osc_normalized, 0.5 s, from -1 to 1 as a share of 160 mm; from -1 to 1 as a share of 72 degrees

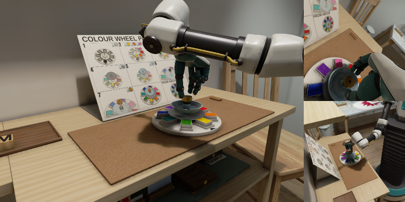R 494 -287 103, 0 0 -100, -28 -96 0, 42, tips 15 18 124, 24 75 125, 6 75 125, -10 40 65, -21 39 58. Base. Camera 317 296 256, 43 -86 -29, -89 -45 -1

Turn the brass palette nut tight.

[-0.050, -0.157, 0.236, 0.004, 0.000, 0.358, 0.13, 0.000, 0.000, 0.000, 0.000, 0.000, 0.000, 0.000, 0.000, 0.000, 0.001, -0.001, 0.006, -0.002, 0.000, 0.006, 0.000, 0.000, 0.000]
